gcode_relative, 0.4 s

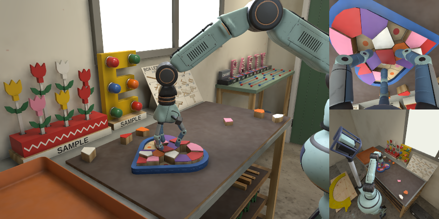R 468 380 81, 0 0 -100, 82 57 0, 55, tips 0 -35 147, 30 18 146, -31 18 147. Base. Camera -68 1036 481, 61 -73 -31, -77 -64 -2

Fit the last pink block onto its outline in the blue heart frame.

G91 G1 X-0.8 Y-41.7 Z14.5 A0.0 B0.0 C-8.5 S52.2
M100 (index) -1.0 -1.1 0.0
M100 (middle) 1.6 -0.6 0.1
